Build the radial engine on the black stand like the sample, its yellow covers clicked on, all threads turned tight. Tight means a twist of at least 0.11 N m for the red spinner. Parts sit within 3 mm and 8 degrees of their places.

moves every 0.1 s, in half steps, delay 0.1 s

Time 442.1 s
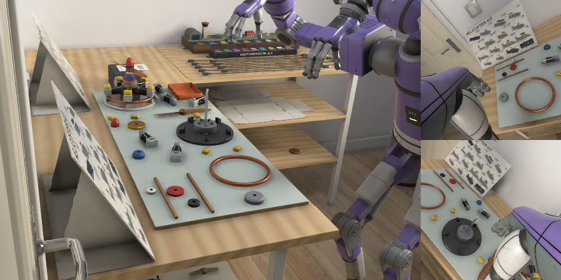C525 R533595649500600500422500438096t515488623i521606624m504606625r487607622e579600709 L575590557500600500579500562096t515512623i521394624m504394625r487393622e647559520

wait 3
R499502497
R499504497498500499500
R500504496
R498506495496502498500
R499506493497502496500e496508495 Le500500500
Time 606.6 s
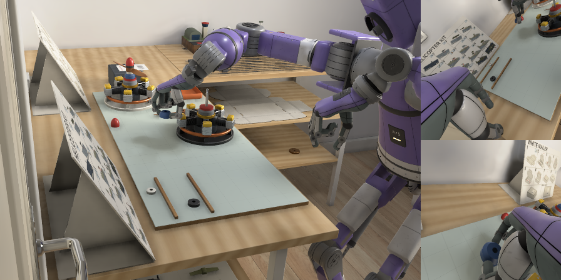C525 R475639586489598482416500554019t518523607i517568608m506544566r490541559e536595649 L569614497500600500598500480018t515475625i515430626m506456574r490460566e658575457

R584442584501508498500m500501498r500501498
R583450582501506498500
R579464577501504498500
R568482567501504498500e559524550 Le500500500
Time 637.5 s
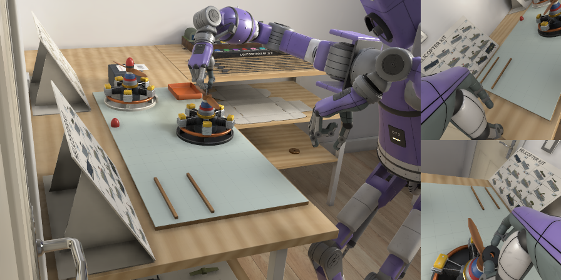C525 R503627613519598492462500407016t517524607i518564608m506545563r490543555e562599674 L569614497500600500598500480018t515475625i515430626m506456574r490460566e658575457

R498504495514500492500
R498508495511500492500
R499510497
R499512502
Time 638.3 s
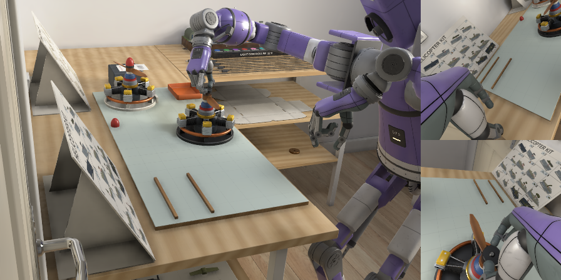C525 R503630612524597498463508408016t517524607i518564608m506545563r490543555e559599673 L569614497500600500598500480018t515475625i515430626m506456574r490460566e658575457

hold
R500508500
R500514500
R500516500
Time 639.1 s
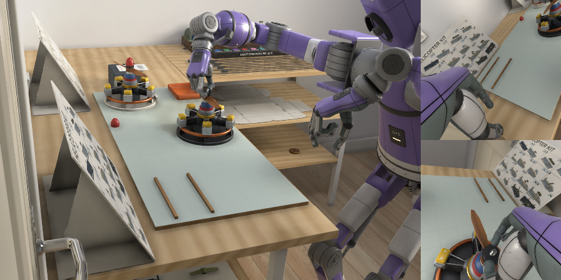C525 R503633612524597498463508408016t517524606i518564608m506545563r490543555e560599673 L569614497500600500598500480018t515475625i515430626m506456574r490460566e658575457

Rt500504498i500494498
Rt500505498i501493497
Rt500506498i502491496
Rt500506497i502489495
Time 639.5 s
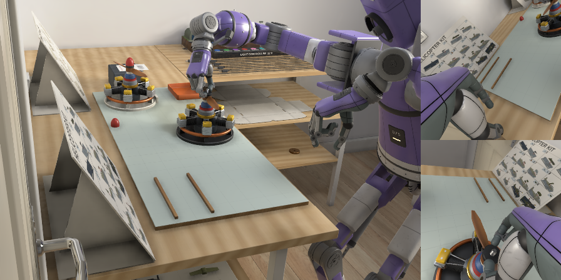C525 R503633612524597498463508408015t517525606i518565608m506545563r490543555e560599673 L569614497500600500598500480018t515475625i515430626m506456574r490460566e658575457

Rt500506497
Rt499506497
Ri502489495
hold
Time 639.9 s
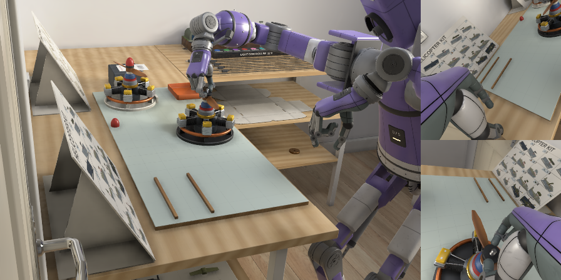C525 R503633613524597498462508408015t518525607i518565609m506545563r490543555e560599673 L569614497500600500598500480018t515475625i515430626m506456574r490460566e658575457

Rt500503498i501494498
R501502498t500499500i499500500
Ri500501500
Rt500498500i500502500
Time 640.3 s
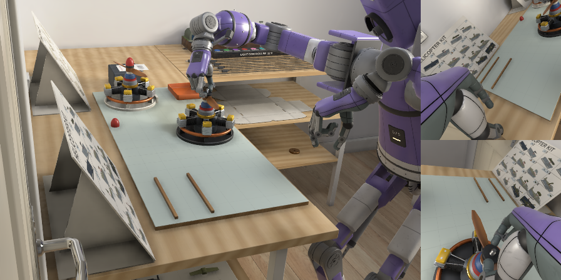C525 R503633612524597498462508408016t518525607i517565609m506545563r490543555e560599673 L569614497500600500598500480018t515475625i515430626m506456574r490460566e658575457

R500492500t500497500i500503500
R500476500t499496500i499503500
R500464500t499495500i499507499m500499504r500498504
R500464500t499498500m500498507r500497506
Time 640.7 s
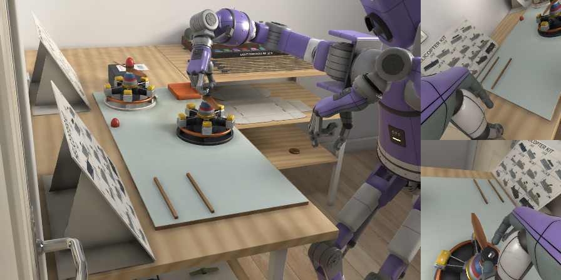C525 R503629612524597498463508408021t518521606i517569609m506545563r490543555e560599673 L569614497500600500598500480018t515475625i515430626m506456574r490460566e658575457

R500472500m500498507r500498507
Ri500501500m500499507r500499506
Rm500500505r500500504
Rr500500503
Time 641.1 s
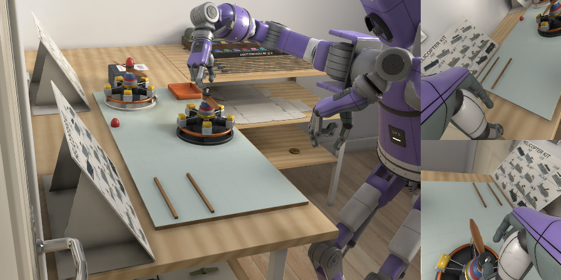C525 R503625612524597498462508408024t517520606i517574608m506543572r490540564e558598672 L569614497500600500598500480018t515475625i515430626m506456574r490460566e658575457

hold
Rt500500501i500501502m500500502
Rt500496508i500507510m499501512
Rt502485516i502519516m498512533
Rt501474516i504525514m499541547
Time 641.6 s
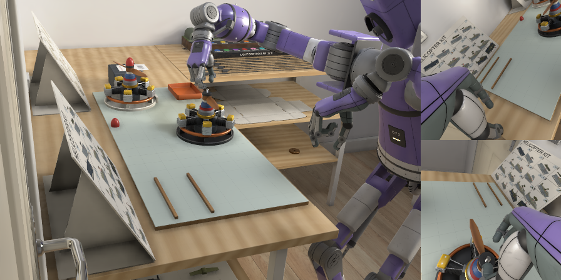C525 R503625612524597498462508408026t517519609i516576612m506543577r490541566e558598672 L569614497500600500598500480018t515475625i515430626m506456574r490460566e658575457

Rt498473508i506522506m500555538
Rt498484501i506511500m502545519
Rt497492499i504505499m502529503
Rm501513499
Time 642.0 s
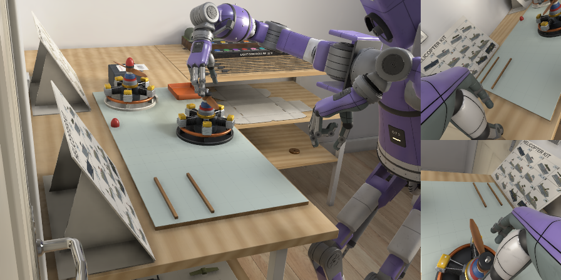C525 R503625612524597498463508408093t517491624i522604625m505594626r490541566e558598672 L569614497500600500598500480018t515475625i515430626m506456574r490460566e658575457

hold
hold
hold
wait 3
R493486501500506500500t500511502i500495501m500495500
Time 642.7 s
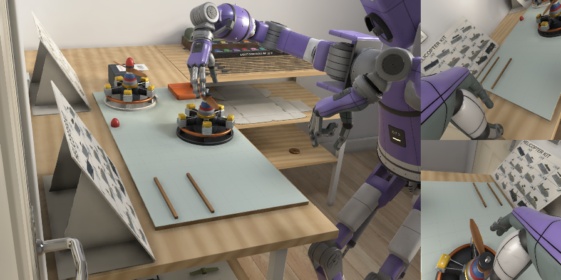C525 R503625612524597498463508408096t515488623i524606624m507607625r490541566e558598672 L569614497500600500598500480018t515475625i515430626m506456574r490460566e658575457

R483474502499512502500t500516502i500489501m500489500
R457476504500522504500t500516501i500488501m500488500
R431488506502532505500t500512500i500488500m500488500
R417508507502542505500t500511500i500488500m500488500
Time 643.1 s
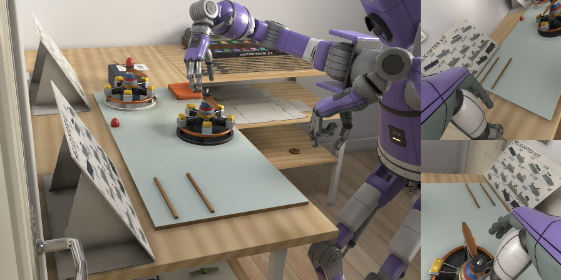C525 R499621613522597496454507411079t515502625i524596625m506597625r490541566e557598671 L569614497500600500598500480018t515475625i515430626m506456574r490460566e658575457

R417524507502548508500t500513500i500488500m500488500
R420534509504554509500t500509500i500488500m500488500
R423538508504556509500i500489500m500488500
R425540507505556507500t500502500i500495500m500495500
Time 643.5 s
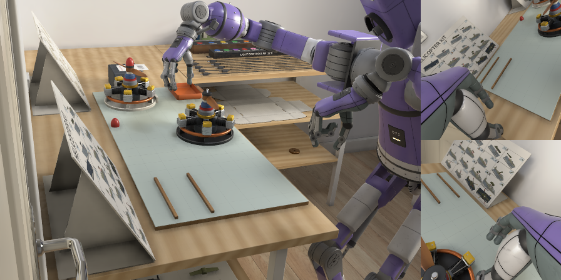C525 R481625614516598491427506432051t515516625i524581626m506582625r490541566e553597668 L569614497500600500598500480018t515475625i515430626m506456574r490460566e658575457

R427542504507556508500t500502500i500496500m500495500
R429544505507558508500t500499500i500499500m500499500
R429544505508558507500t500504499i499496499m500497499
R427544504508556507500t500502500i500499500m500499500e462498461 Le499500502
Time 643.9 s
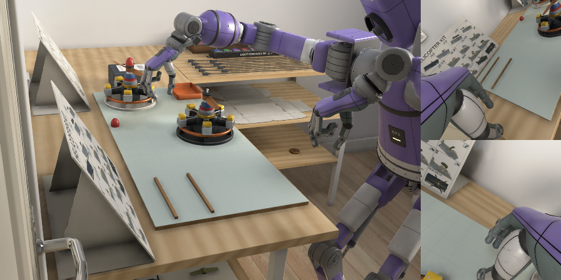C525 R465634616507599491405504468042t515518625i524574626m506575625r490541566e549597664 L569614497500600500598500480018t515475625i515430626m506456574r490460566e658575457

R425546504509556505500t500505500i500497500m500498500
R422544505509554505500t501511498i500495499m500495499r500500497
R419550506510554503500t500499500i500501500m500501500r500499500
R419544506510546503500m500502500r500500501
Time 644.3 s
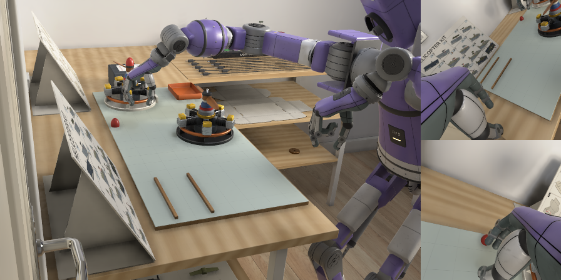C525 R449643617502600495400503508033t515523624i524571625m506572625r490541565e539597653 L569614497500600500598500480018t515475625i515430626m506456574r490460566e658575457

R425540504508538502500m500503501r500500502
R442528502505526503500
R462516502504516502500
R480506503
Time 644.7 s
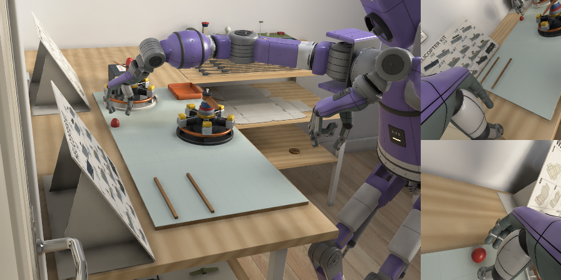C525 R434651618501600499406501535039t515520624i524573625m506574625r490540566e529599634 L569614497500600500598500480018t515475625i515430626m506456574r490460566e658575457

hold
hold
hold
R500520500
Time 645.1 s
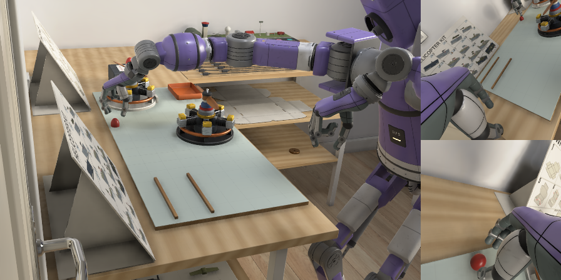C525 R432652618500600500407500538039t515520624i524573625m506574625r490540566e527600629 L569614497500600500598500480018t515475625i515430626m506456574r490460566e658575457

R500538500
R500542500
R500536500
R498520499
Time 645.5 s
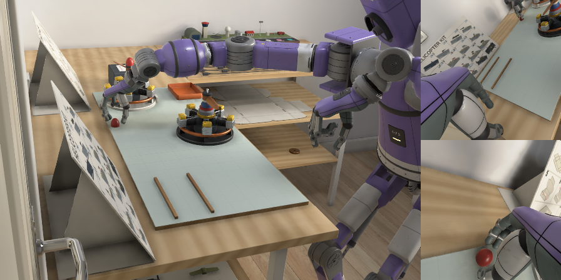C525 R432659619500600500407500538039t515520624i524573625m506574625r490540566e527602629 L569614497500600500598500480018t515475625i515430626m506456574r490460566e658575457

R500508500
hold
R500500500502500501500
hold
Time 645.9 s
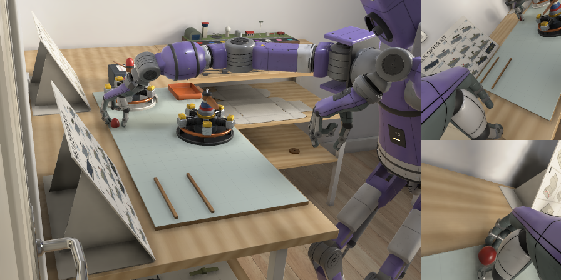C525 R432661619500600500407500538039t515520624i524573625m506574625r490540566e527604629 L569614497500600500598500480018t515475625i515430626m506456574r490460566e658575457

hold
Rt500503500i500497500m500497500
R503502499t500505500i500495500m500495500
Rt500505500m500495500
Rt500505500i500495500m500495500
